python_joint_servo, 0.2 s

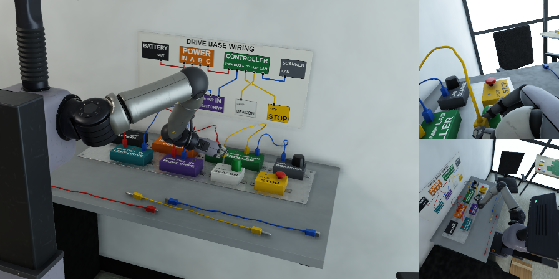R joints 118 42 22 108 42 84 34, 532 -367 103, 80 -32 -50, -37 -93 0, 1, tips 12 31 104, 13 52 105, 6 38 53, -8 36 47. Torso joints 772. Base. Camera -854 -758 735, 88 28 -38, 33 -94 5
arm.servo_j([2.064, 0.728, 0.379, 1.880, 0.726, 1.464, 0.602])
arm.gripper.move(0.001)
arm.move_thumb(0.012, 0.031, 0.104)
arm.move_index(0.013, 0.052, 0.105)
arm.move_middle(0.006, 0.038, 0.053)
arm.move_ring(-0.008, 0.036, 0.047)
torso.move(0.772)
base.move(0.000, 0.000, 0.000)

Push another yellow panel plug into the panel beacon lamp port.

arm.servo_j([2.025, 0.714, 0.386, 1.859, 0.719, 1.459, 0.624])
arm.gripper.move(0.000)
arm.move_thumb(0.015, 0.055, 0.093)
arm.move_index(0.017, 0.029, 0.095)
arm.move_middle(0.005, 0.038, 0.053)
